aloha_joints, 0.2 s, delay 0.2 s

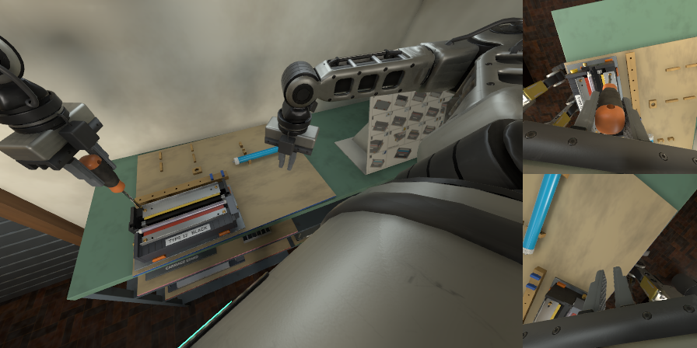R joints 104 79 -112 133 86 -82 113, 311 -293 149, 1 0 -100, -86 -50 -1, 13. L joints 107 22 -104 88 -75 83 -67, 474 74 227, 1 1 -100, 78 -63 0, 33. Torso joints 473. Base. Head -38 51. Camera 100 -46 500, 50 -38 -78, -61 -79 0
[1.868, 0.388, -1.822, 1.527, -1.301, 1.457, -1.163, 0.30, 1.820, 1.381, -1.956, 2.320, 1.507, -1.431, 1.978, 0.12, 0.473, 0.000, 0.000, 0.000, -0.656, 0.894]

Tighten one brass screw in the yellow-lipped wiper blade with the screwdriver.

[1.925, 0.365, -1.903, 1.521, -1.234, 1.408, -0.223, 0.00, 1.821, 1.381, -1.955, 2.321, 1.508, -1.432, 1.978, 0.12, 0.472, 0.000, 0.000, 0.000, -0.655, 0.894]
